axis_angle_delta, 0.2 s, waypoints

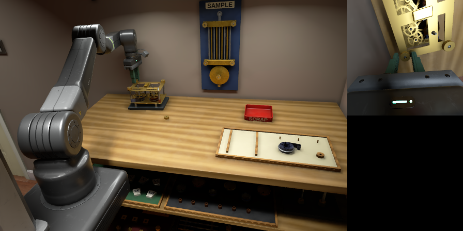R 817 117 123, 0 0 -100, -100 10 0, 30. Base. Camera -379 -474 592, 84 28 -47, 27 -96 -8

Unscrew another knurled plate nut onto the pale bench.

position: 0.0 0.0 0.0; rotation: 0.00 -0.01 -1.00 50.0
base: 0.0 0.0 0.0
